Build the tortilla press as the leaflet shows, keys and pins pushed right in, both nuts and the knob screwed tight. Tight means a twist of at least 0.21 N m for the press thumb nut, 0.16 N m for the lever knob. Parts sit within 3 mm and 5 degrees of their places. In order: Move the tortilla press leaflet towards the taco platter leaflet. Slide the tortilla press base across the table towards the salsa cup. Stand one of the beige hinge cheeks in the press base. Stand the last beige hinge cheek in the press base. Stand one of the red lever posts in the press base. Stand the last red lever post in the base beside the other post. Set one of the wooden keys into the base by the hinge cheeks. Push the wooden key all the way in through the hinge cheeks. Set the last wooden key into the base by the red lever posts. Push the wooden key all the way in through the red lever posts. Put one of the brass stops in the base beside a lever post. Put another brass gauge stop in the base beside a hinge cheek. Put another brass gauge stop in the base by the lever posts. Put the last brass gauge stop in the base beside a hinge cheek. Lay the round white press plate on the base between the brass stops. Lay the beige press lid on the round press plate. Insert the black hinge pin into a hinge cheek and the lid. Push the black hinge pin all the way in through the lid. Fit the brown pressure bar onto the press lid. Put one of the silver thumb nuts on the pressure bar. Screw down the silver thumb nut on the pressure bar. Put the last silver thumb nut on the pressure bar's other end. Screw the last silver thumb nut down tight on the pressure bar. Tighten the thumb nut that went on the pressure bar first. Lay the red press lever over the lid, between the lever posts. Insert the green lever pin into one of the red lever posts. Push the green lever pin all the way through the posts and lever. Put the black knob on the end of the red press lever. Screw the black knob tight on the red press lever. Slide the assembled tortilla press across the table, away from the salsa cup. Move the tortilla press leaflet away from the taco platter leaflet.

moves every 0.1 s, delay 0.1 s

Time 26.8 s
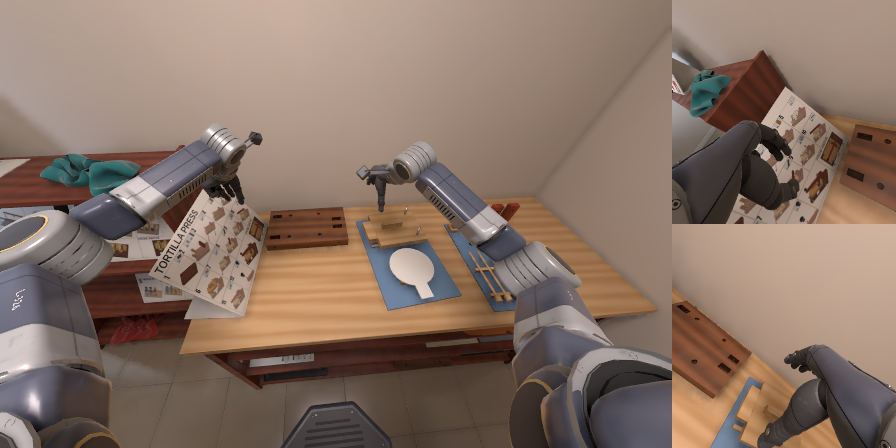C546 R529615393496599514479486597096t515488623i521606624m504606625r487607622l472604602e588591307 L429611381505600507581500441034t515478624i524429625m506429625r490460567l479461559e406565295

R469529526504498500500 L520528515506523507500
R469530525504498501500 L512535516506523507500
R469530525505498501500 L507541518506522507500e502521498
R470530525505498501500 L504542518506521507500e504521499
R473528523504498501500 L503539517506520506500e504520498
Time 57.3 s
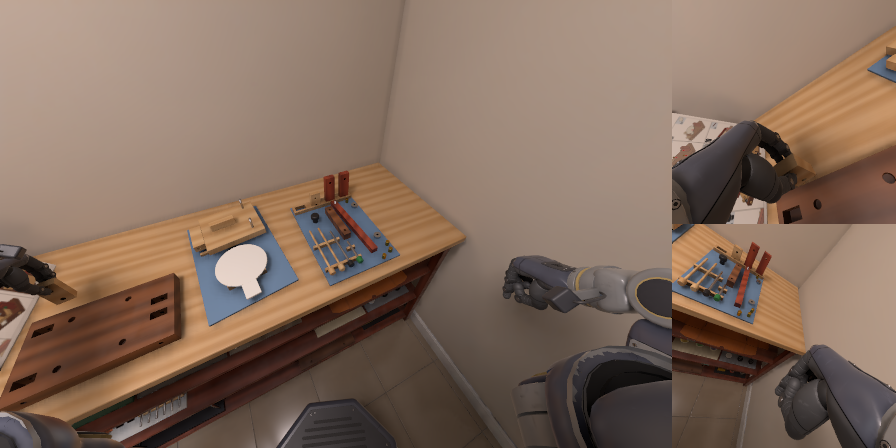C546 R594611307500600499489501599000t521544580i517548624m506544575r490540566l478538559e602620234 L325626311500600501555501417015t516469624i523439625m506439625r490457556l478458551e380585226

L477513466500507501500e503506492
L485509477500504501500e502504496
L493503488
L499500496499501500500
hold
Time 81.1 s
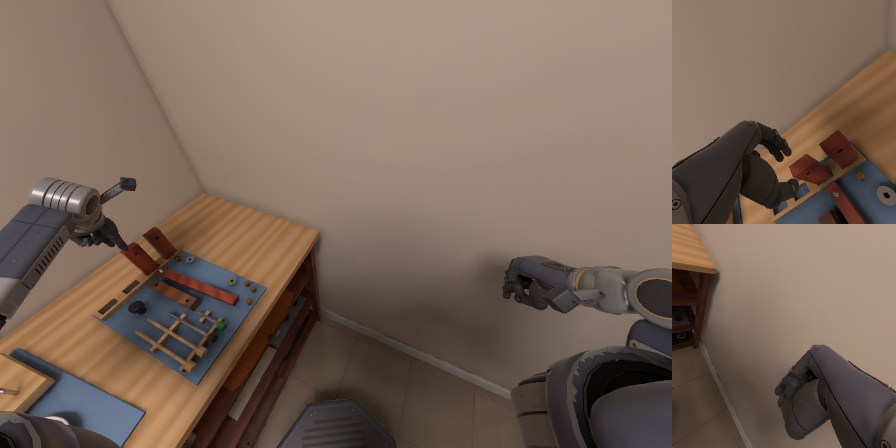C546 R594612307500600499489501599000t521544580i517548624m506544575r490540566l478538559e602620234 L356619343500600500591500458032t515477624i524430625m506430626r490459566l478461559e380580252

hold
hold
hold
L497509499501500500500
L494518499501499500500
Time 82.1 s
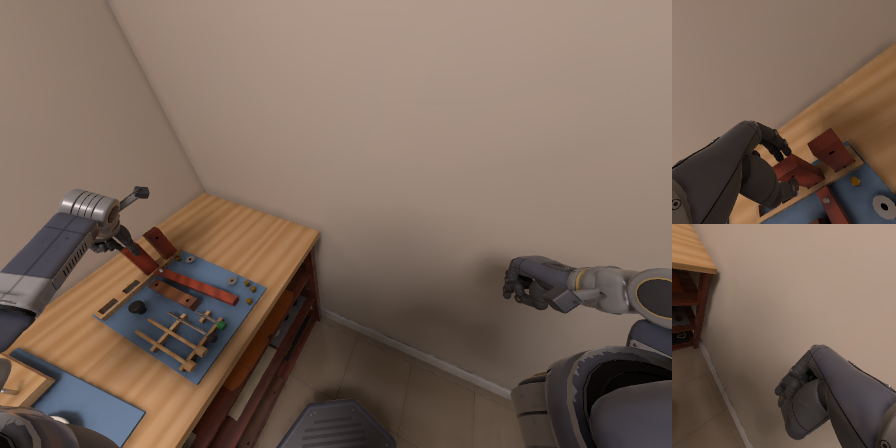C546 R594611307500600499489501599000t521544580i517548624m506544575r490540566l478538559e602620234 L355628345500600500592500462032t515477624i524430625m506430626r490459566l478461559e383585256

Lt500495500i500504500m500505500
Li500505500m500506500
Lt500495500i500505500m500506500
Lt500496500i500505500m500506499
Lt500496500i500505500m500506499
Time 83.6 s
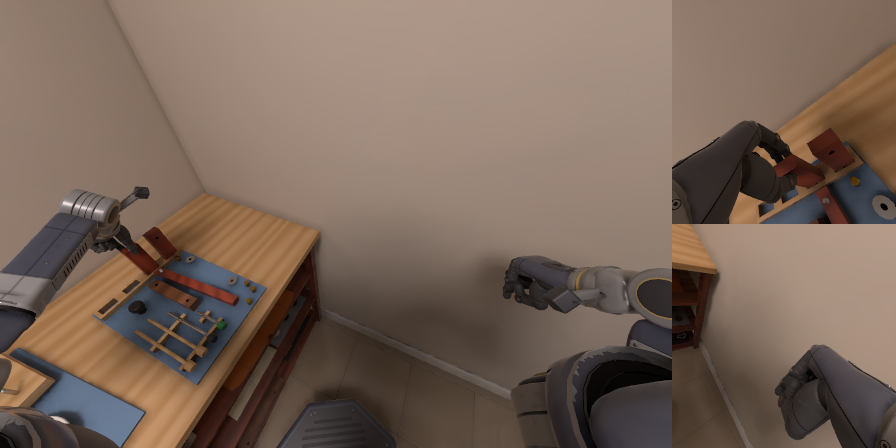C546 R594611307500600499489501599000t521544580i517548624m506544575r490540566l478538559e602620234 L355628345500600500592500462015t515469624i523439626m506439625r490460561l479460555e383585256

L500497499
L500489498r500499497l500499498
L501479498
L501472499e496483503
L501468499r499499498l500499499
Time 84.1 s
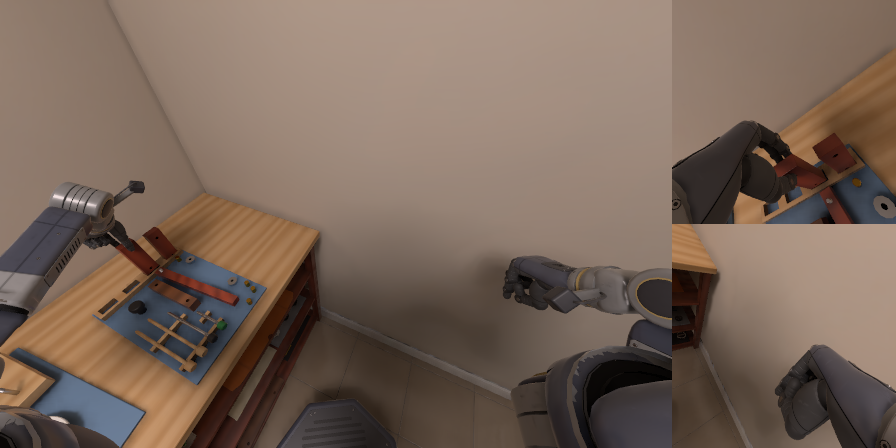C546 R594611307500600499489501599000t521544580i517548624m506544575r490540566l478538559e602620234 L355623345500600501592500462015t515469624i523439626m506439625r491459558l479459552e382583255

L500462499
L501459499
L501465499
L501476499
L500487499
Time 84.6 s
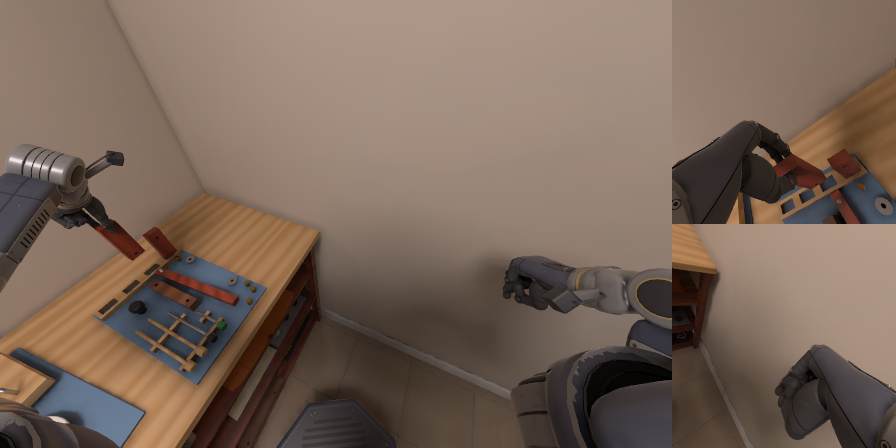C546 R594611307500600499489501599000t521544580i517548624m506544575r490540566l478538559e602620234 L355603345500600501592500462015t515469624i523439626m506439625r490458556l478459551e380572258

hold
hold
hold
B497500503
Lt500483495r500499499 B489500513
B477500528
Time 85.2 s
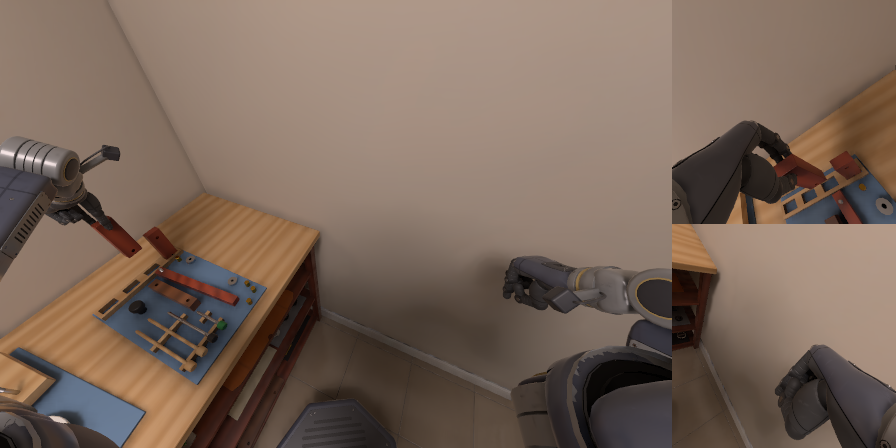C546 R594612307500600499489501599000t521544580i517548624m506544575r490540566l478538559e602620233 L355602345500600500592500462015t515469624i523439626m506439625r490458556l478459551e380572255

B466500542
B456499553
B448498562
B443498568
B441497572
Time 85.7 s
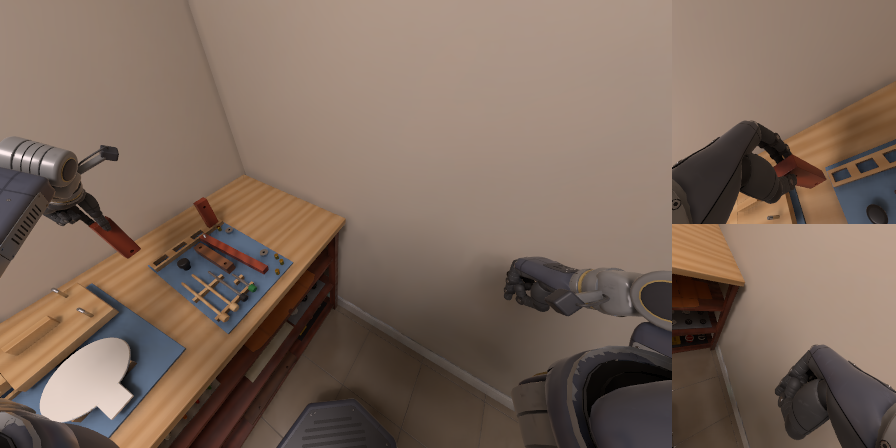C546 R594611306500600500489500599000t521544580i517548624m506544575r490540566l478538559e602620233 L355602344500600501592500462015t515469624i523440625m506439625r490457556l478459551e380572251

B441497572
L502499500 B444497569
B449498562
B456499554
B465499543
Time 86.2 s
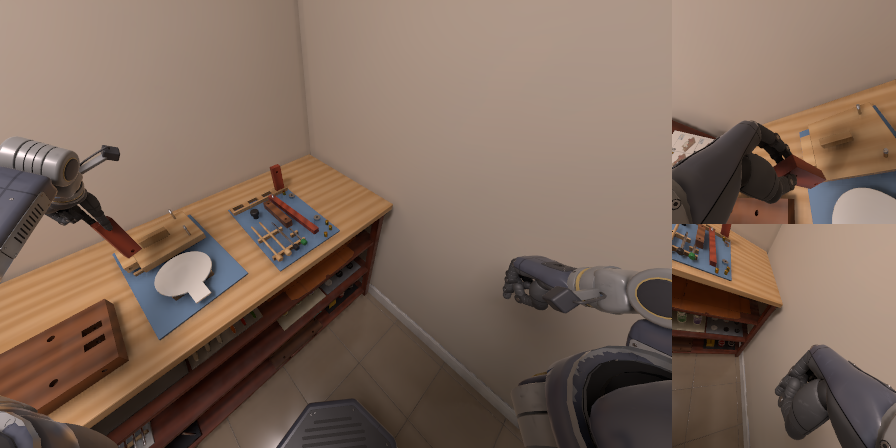C546 R594611308500600500489500599000t521544580i517548624m506544575r490540566l478538559e602620235 L355602345500600501592500462015t515469624i523440625m506439625r490457556l478459551e380572255

B476499530
B488500515
hold
hold
hold
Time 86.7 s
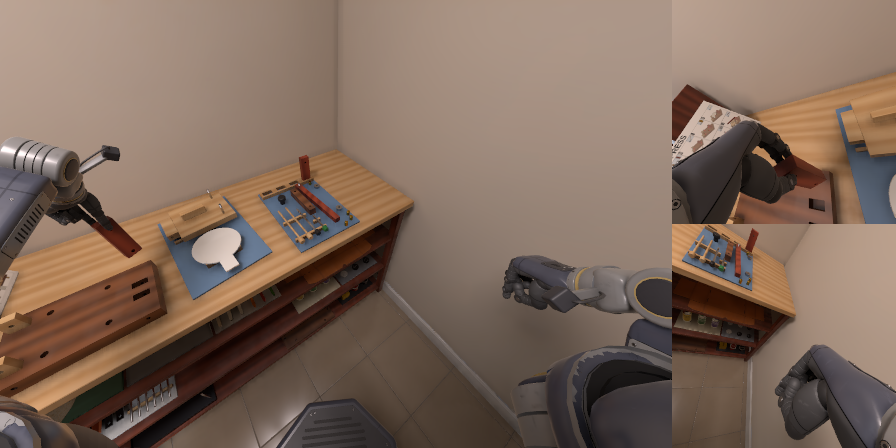C546 R594611307500600500489501599000t521544580i517548624m506544575r490540566l478538559e602620235 L355602345500600501592500462015t515469624i523440625m506439625r490457556l478459551e380572259

hold
hold
hold
hold
hold
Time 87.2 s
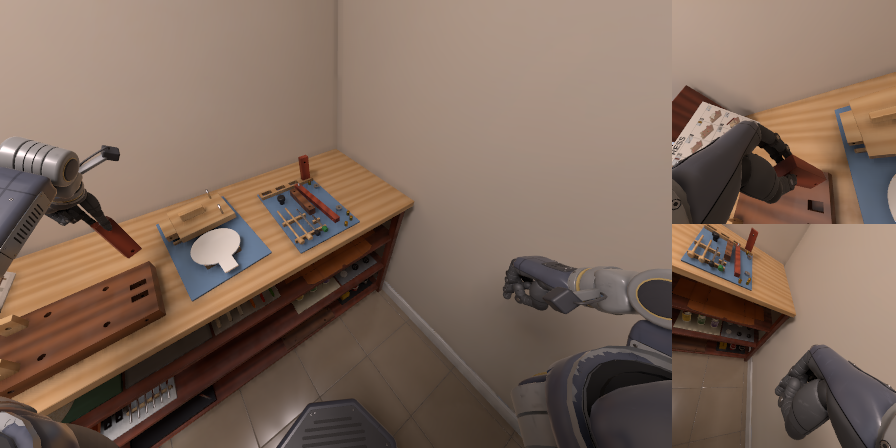C546 R594611307500600500489500599000t521544580i517548624m506544575r490540566l478538559e602620234 L355602345500600501592500462015t515469624i523440625m506439625r490457556l478459551e380572258

hold
L501500497500501500500
L503502489500505500500
L506506479500510500500
L510513469500517500500
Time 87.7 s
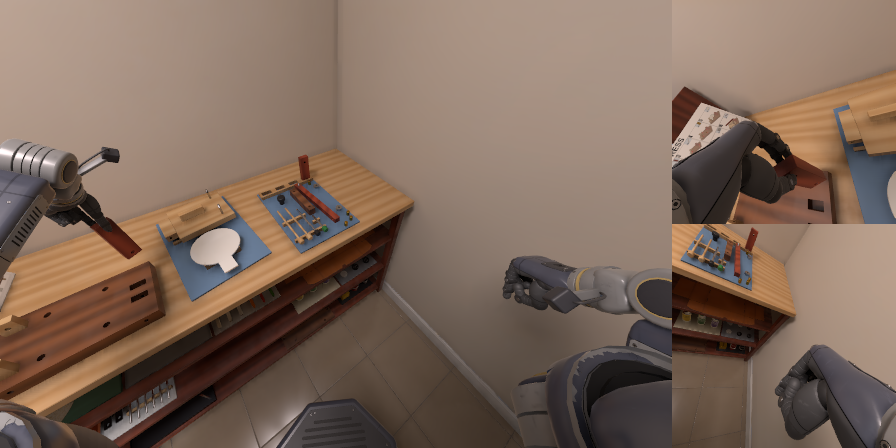C546 R594612307500600499489501599000t521544580i517548624m506544575r490540566l478538559e602620234 L356603342500600500590500457015t515469624i523440625m506439625r490457556l478459551e379575252

L511519463500522500500e496522448
L511523462500523500500
L511523466500521500500
L509519474500516500500t502482494
L506513483500511499500
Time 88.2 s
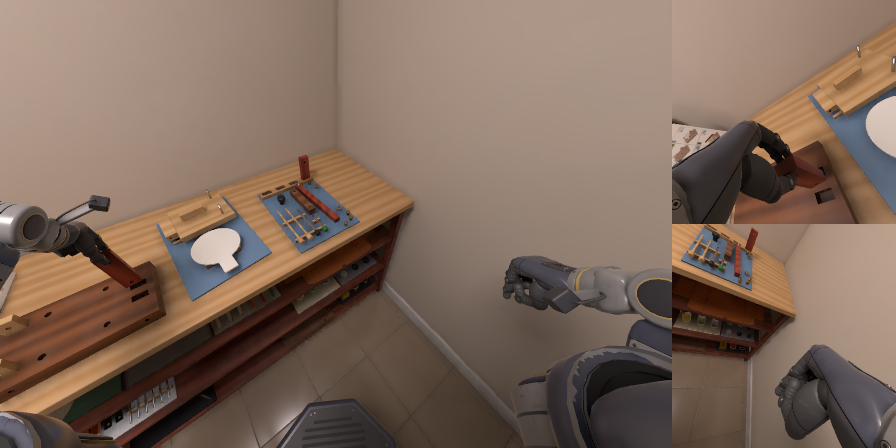C546 R594611307500600499489501599000t521544580i517548624m506544575r490540566l478538559e602620234 L361613326499600500570501428015t515469624i523440625m506439625r490457556l478459551e380585231

L503506492500506499500
L501501497
hold
hold
hold
L501504498
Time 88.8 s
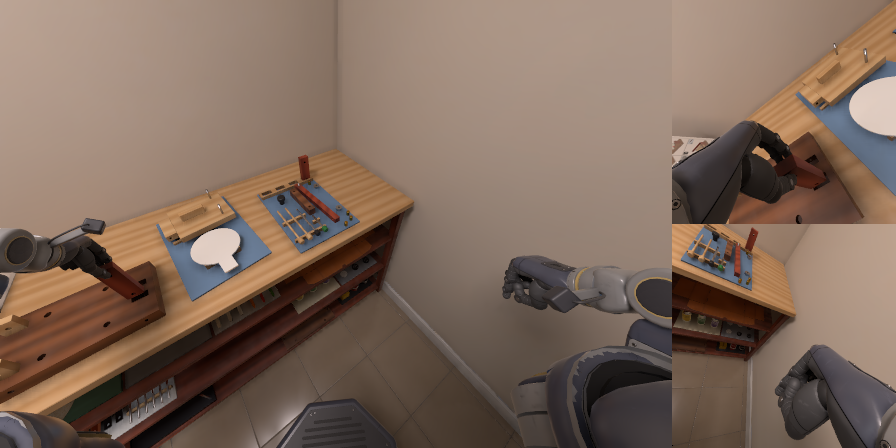C546 R594612307500600499489501599000t521544580i517548624m506544575r490540566l478538559e602620234 L363617321500600500562500421015t515469624i523439625m506439625r490457556l478459551e382589225

L502509498
L502509498
L502507499
L501510499e501502498
L500513499
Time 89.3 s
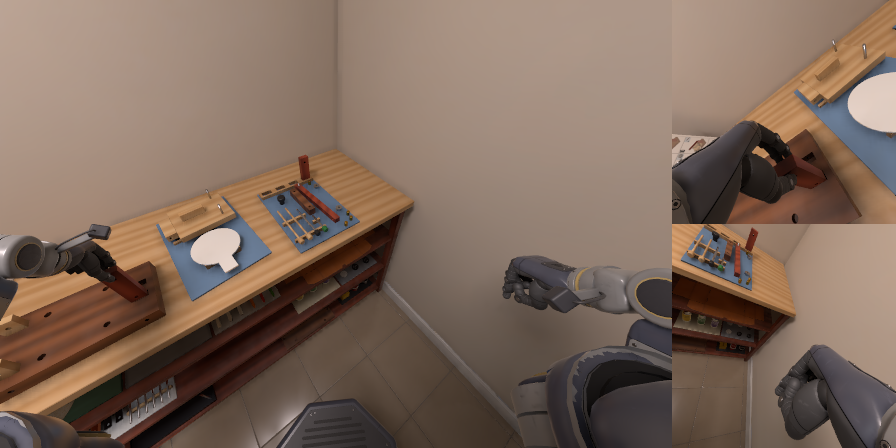C546 R594611307500600499489501599000t521544580i517548624m506544575r490540566l478538559e602620234 L363621321500600500562500421015t515469624i523439625m506439625r490457556l478459551e383591224

L500514499
L500513499
L500508499
hold
hold
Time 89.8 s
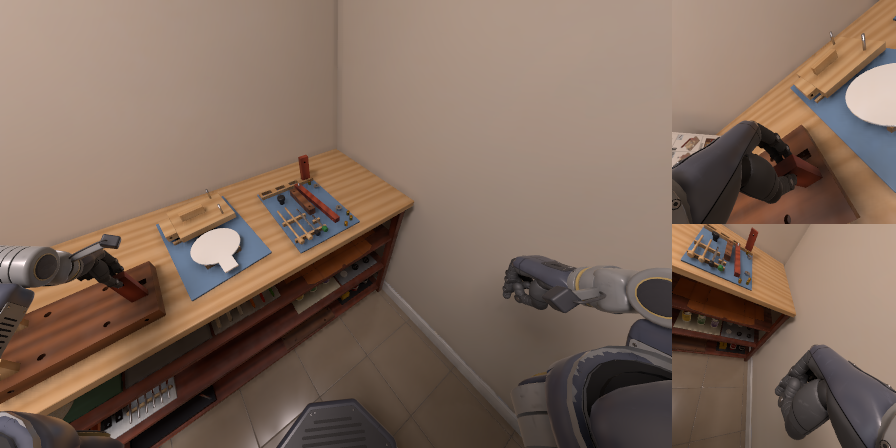C546 R594611307500600499489501599000t521544580i517548624m506544575r490540566l478538559e602620234 L363628321500600501562500421015t515469624i523439625m506439625r490457556l478459551e384594223

Lt501487496i499507498m500507497
Lt500495499i500502499m500502499
Lt500501500i500499500m500499500
Lt500502500i500498500m500498500
Lt500503500i500497500m500497500
Lt500504500i500496500m500496500
Li500495500m500495500r500502504l500501502
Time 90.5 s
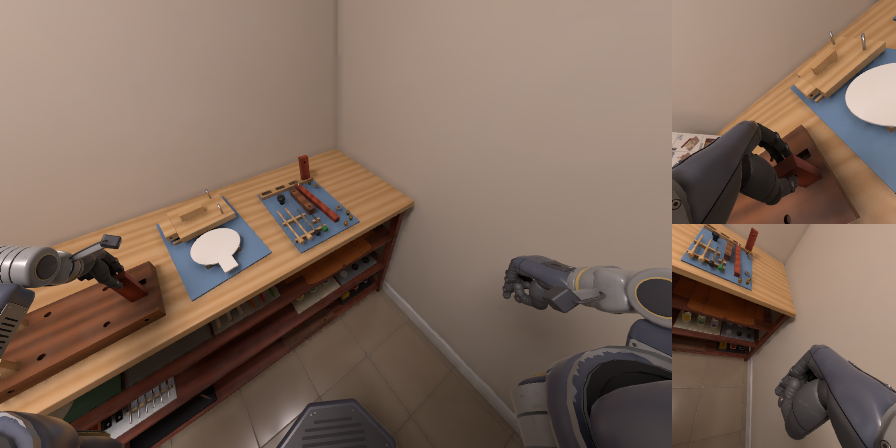C546 R594611307500600499489501599000t521544580i517548624m506544575r490540566l478538559e602620234 L363628321500600500562500421022t515473625i523436626m506436626r490457556l478459551e384594223

Lt500501500r500501504l501502505
Lr500502507l500501504
hold
Lr500500503l500500502
Lr500500502
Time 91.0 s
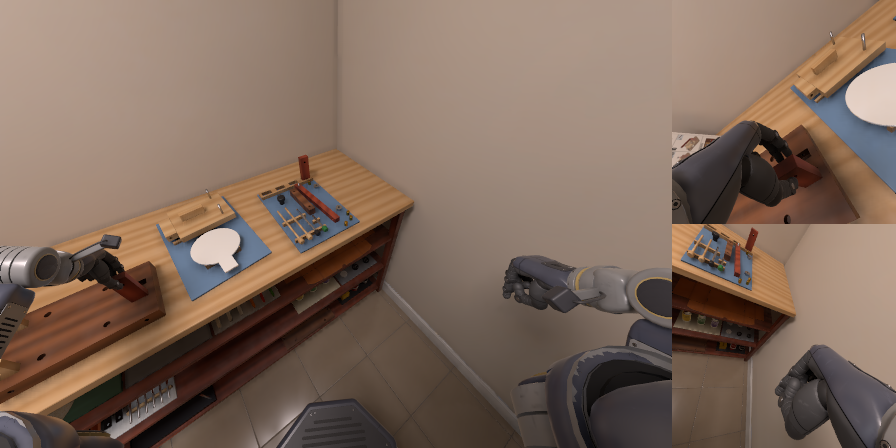C546 R594611307500600499489501599000t521544580i517548624m506544575r490540566l478538559e602620234 L363628321500600500562500421027t515474625i523432626m506432626r490459564l478460557e384594223

Lr500500502
Lr500500502l500500502
hold
L501498499r500500501
L501492499l501500501
L500484499t500502500i500497500m500498500
L500477499
L501475499i500498500m500498500l500501501
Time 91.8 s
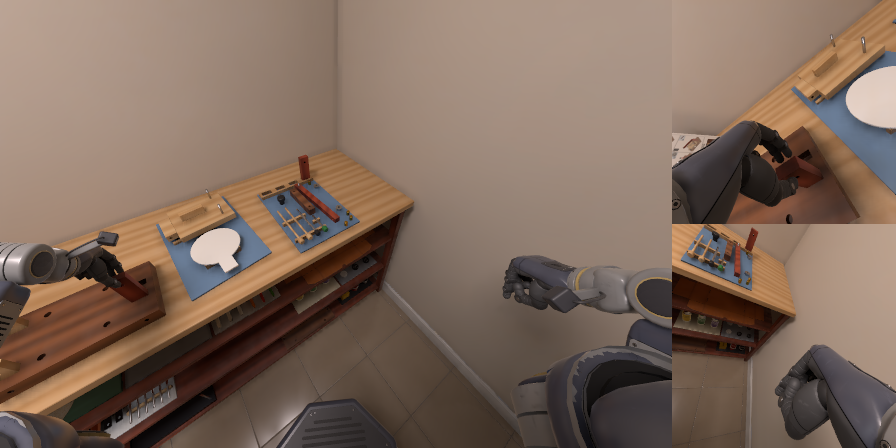C546 R594611307500600499489501599000t521544580i517548624m506544575r490540566l478538559e602620234 L363623321500600501562500421029t515475625i523431626m506431626r490460566l479460559e383592224

L501478499e494486503
L501484499
L500491499
hold
hold
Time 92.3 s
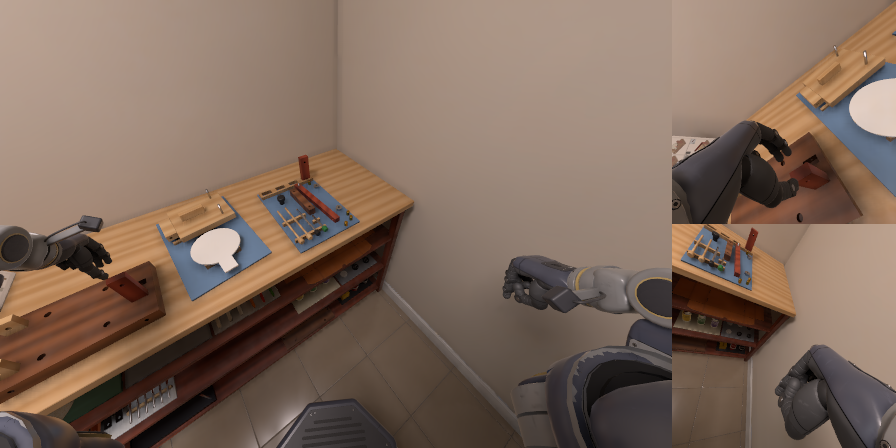C546 R594611307500600499489501599000t521544580i517548624m506544575r490540566l478538559e602620234 L363615321500600500562500421031t515476625i523430626m506430626r490460566l478461560e381587225

hold
B503500497
B510500488
B521499475
B532498462
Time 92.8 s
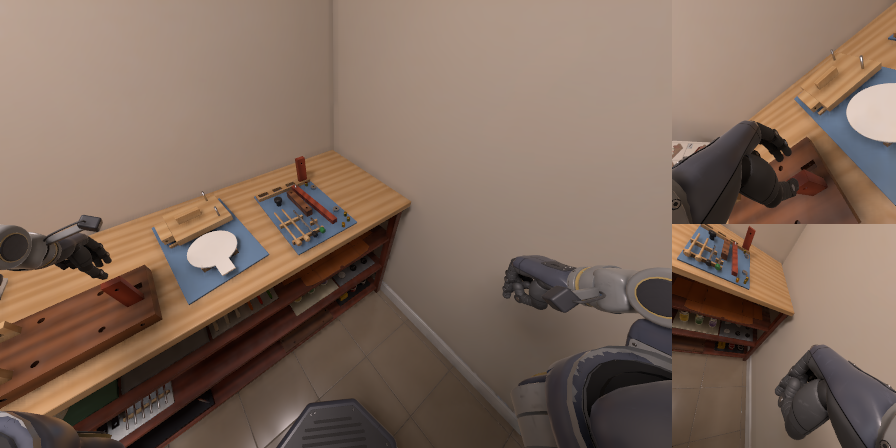C546 R594611308500600500489500599000t521544580i517548624m506544575r490540566l478538559e602620236 L363615322500600501562501421031t515476625i523430626m506430626r490460566l478461560e381588224

B542497451
B549496442
B554495436
B556494433
B556494433
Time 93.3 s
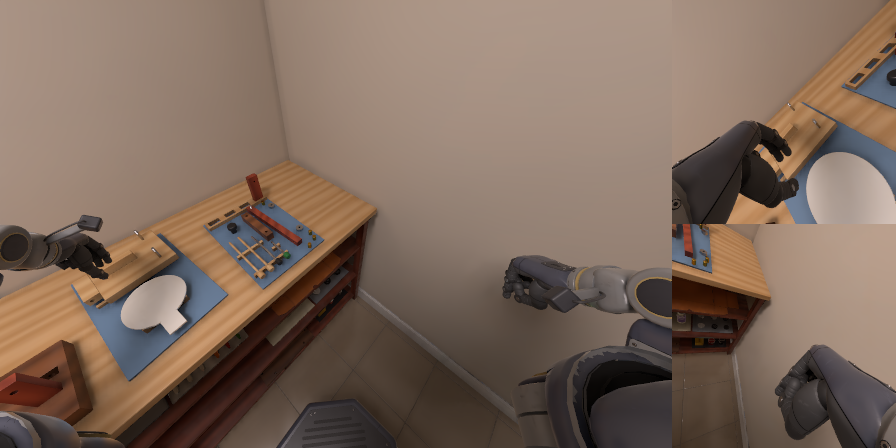C546 R594611307500600499489501599000t521544580i517548624m506544575r490540566l478538559e603620234 L363615321500600500562500421031t515476625i523430626m506430626r490460566l478461560e382587225

B555494434
B551495439
B545496447
L501498497 B536498457
B527499468
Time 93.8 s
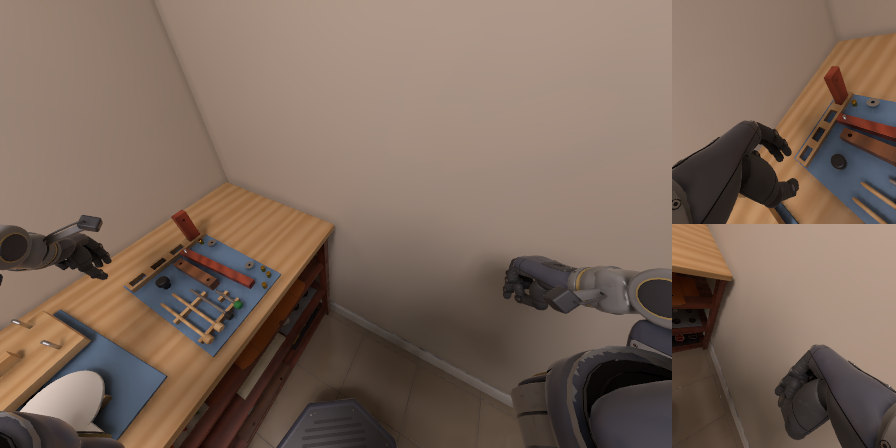C546 R594612306500600499489501599000t521544580i517548624m506544575r490540566l478538559e602620233 L363615320500600500562500421031t515476625i523430626m506430626r490460566l478461560e381587223

B516499480
hold
hold
hold
hold
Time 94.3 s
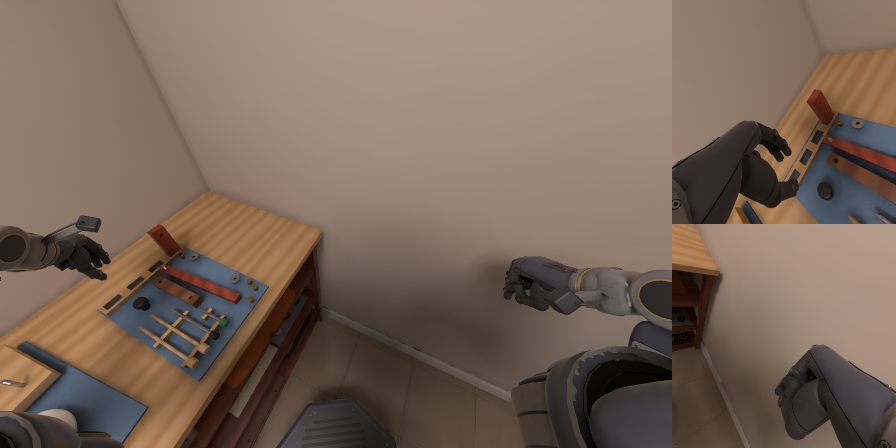C546 R594611307500600500489500599000t521544580i517548624m506544575r490540566l478538559e602620235 L363614321500600501562501421031t515476625i523430626m506430626r490460566l478461560e381587225

hold
hold
hold
hold
L501497509500497500500
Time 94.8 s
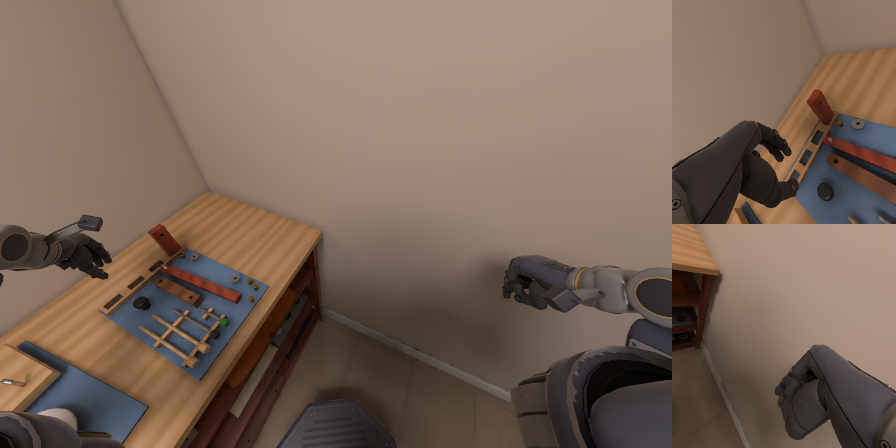C546 R594611307500600499489501599000t521544580i517548624m506544575r490540566l478538559e602620234 L363615321500600500562500421031t515476625i523430626m506430626r490460566l478461560e381587225

L502497522500492500500
L503497536500488500500
L503498546500485500500e498487552
L504501551500483500500e503485559
L504504551500482501500e510488561
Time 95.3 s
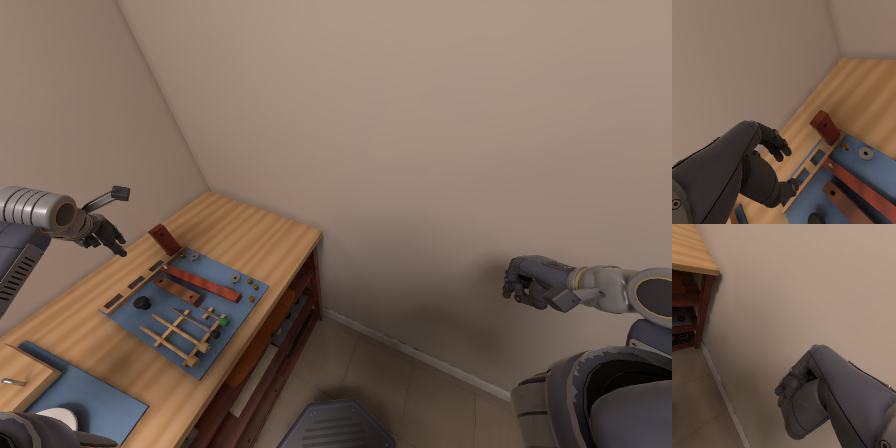C546 R594611307500600499489501599000t521544580i517548624m506544575r490540566l478538559e602620234 L364614339501600500576499435031t515476625i523430626m506430626r490460566l478461560e379584242

L504507548500483501500e516491559
L504509543500485501500e519491552
L503508532501489501500
L502506521501493501500
L500502509501496500500
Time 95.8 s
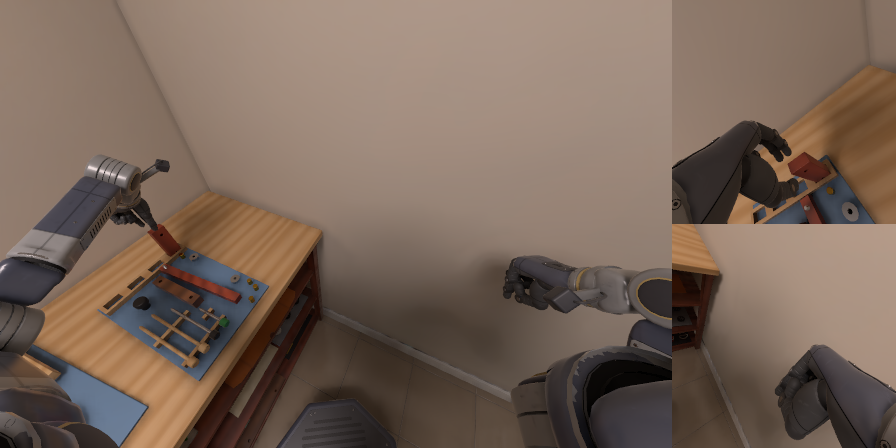C546 R594611307500600499489501599000t521544580i517548624m506544575r490540566l478538559e602620234 L365619362500600500591500458031t515476625i523430626m506430626r490460566l478461560e388578272

hold
hold
L500500499
hold
L500501499
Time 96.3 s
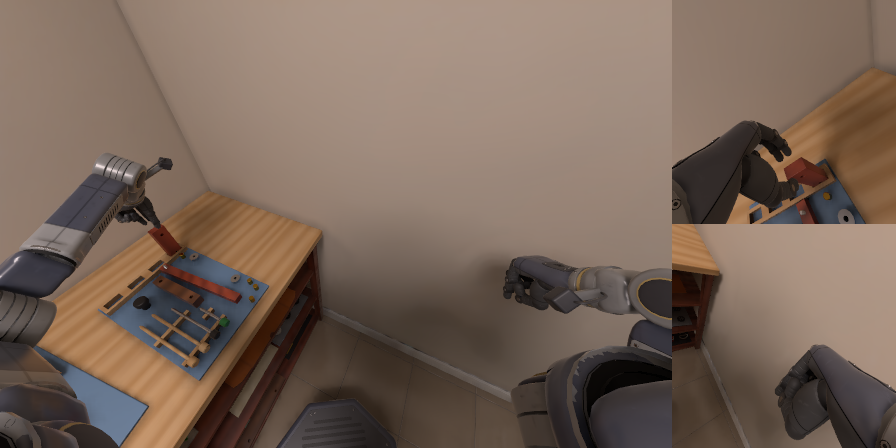C546 R594611307500600499489501599000t521544580i517548624m506544575r490540566l478538559e602620234 L365619363500600500591500460031t515476625i523430626m506430626r490460566l478461560e388578273

L497509499500500501500
L495517499
L496520500
L498518499
L500510499
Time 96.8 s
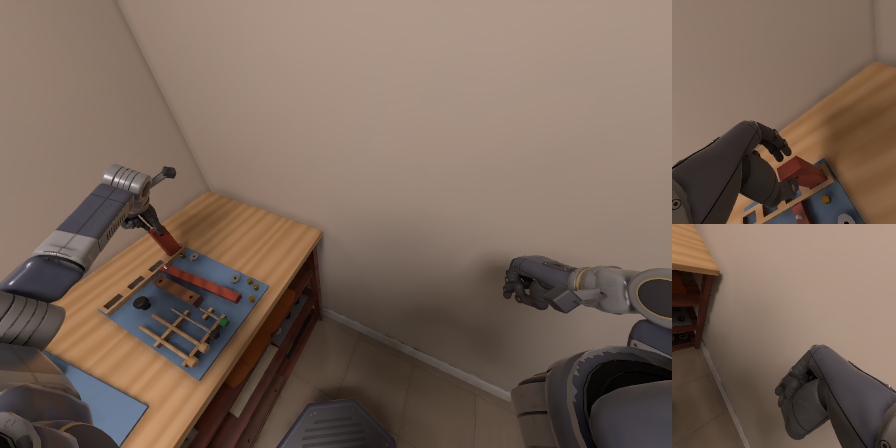C546 R594611307500600499489501599000t521544580i517548624m506544575r490540566l478538559e602620234 L363627364500600500591500459031t515476625i523430626m506430626r490460566l478461560e390582273

L501503499
hold
Lt500495500i500505500m500505500
Lt500494500i500506500m500506500
Lt500494500i500506500m500506500
Lt500495500i500506500m500506500
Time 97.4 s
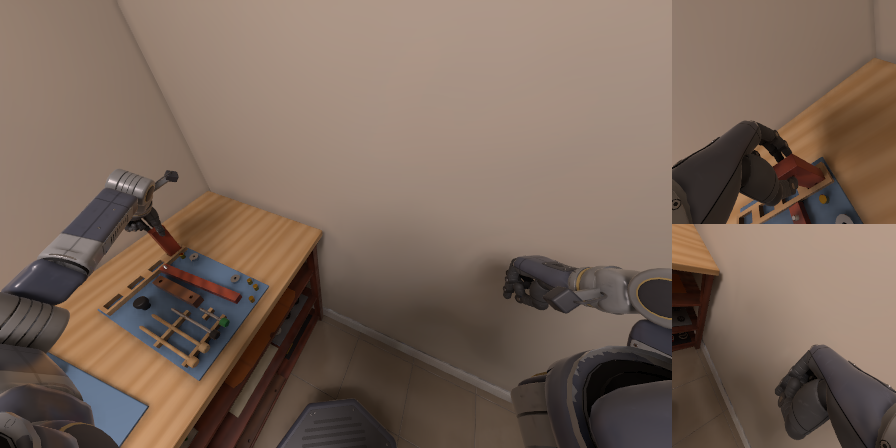C546 R594611307500600499489501599000t521544580i517548624m506544575r490540566l478538559e602620234 L363628364500600500591501460022t515472625i524434626m506435626r490460566l478461560e390582273

Lt500495500i500506500m500506500
Lt500500499i500506500m500503500
Lt501494498i500502499m500502498l501500499
Lt501487496i499504498m500504497r500500498l501499498
Lt502480494i499506497m500507496r500500497l501500497
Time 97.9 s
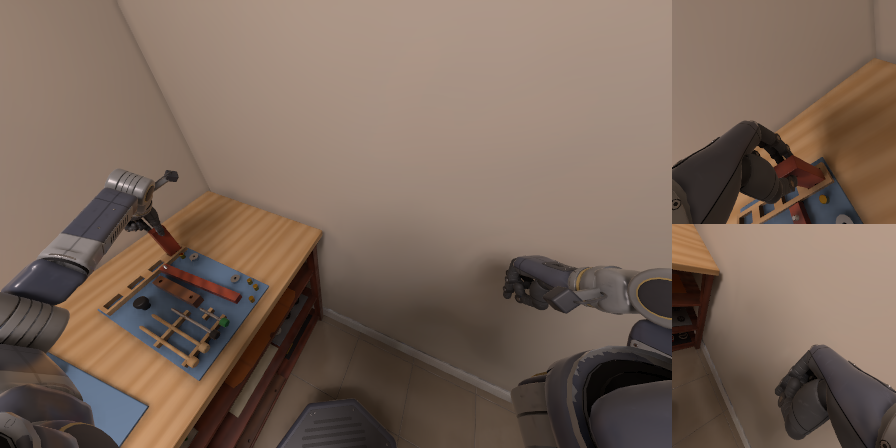C546 R594611307500600499489501599000t521544580i517548624m506544575r490540566l478538559e602620234 L363628364500600500591501460017t515471624i524439626m506438625r490460566l479461559e390582273

Li499508497r500500497l501500497
Lm499508497r500500497l501500497
Lr500500497
Lr500500497l500500498
Lm500508497r500500497l500500498
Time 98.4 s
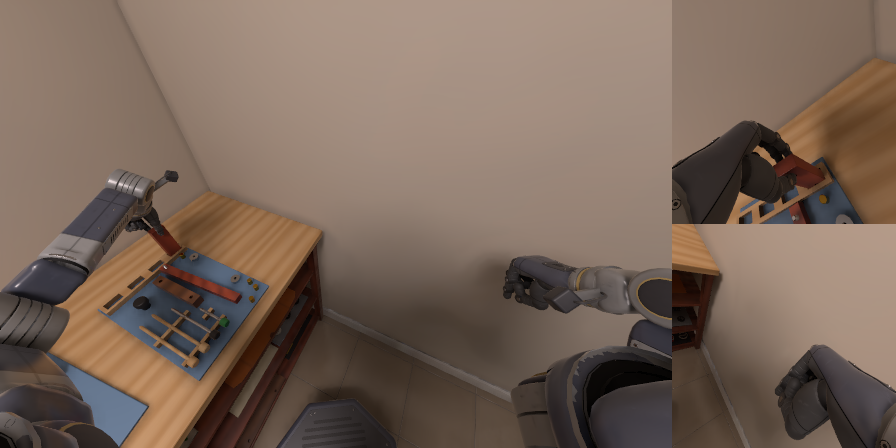C546 R594611307500600499489501599000t521544580i517548624m506544575r490540566l478538559e602620234 L363628364500600500591501460015t515469624i524439625m506438625r490460561l479461555e390582273

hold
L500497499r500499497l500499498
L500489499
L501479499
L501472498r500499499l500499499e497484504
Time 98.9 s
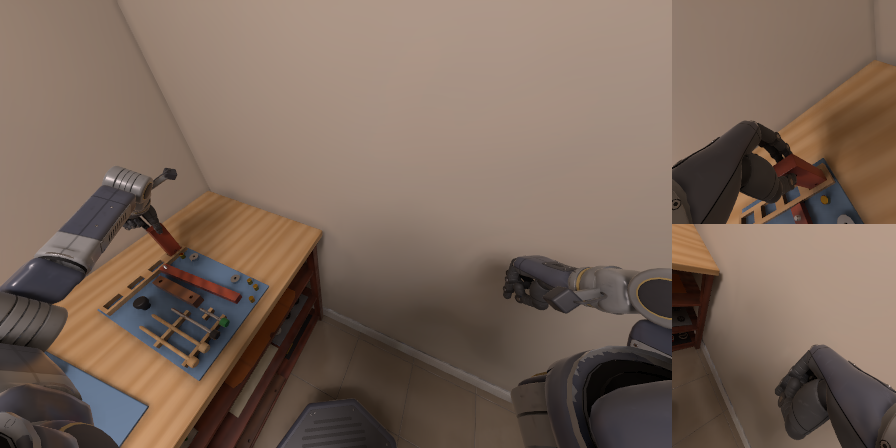C546 R594611307500600499489501599000t521544580i517548624m506544575r490540566l478538559e602620234 L363625364499600500591501459015t515468624i524439625m506438625r490459557l479460552e390582273

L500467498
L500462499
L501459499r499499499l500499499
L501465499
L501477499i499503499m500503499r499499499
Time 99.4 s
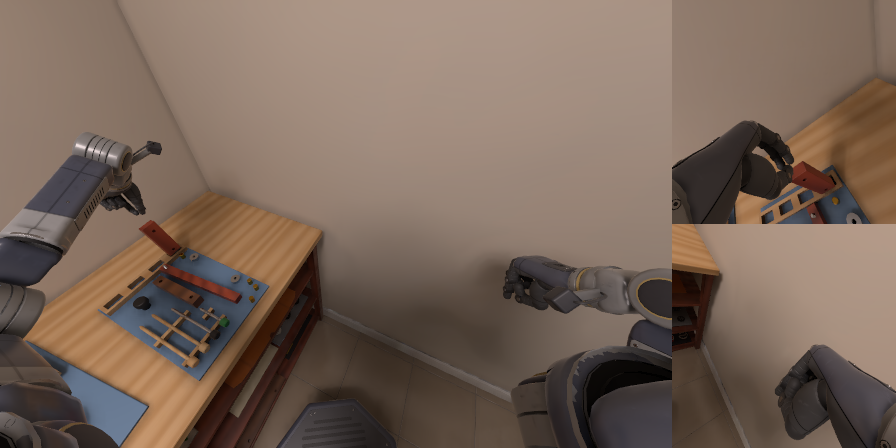C546 R594611307500600499489501599000t521544580i517548624m506544575r490540566l478538559e602620234 L363605364499600500591501460000t516455620i523445623m506445623r490458556l478458551e388571275

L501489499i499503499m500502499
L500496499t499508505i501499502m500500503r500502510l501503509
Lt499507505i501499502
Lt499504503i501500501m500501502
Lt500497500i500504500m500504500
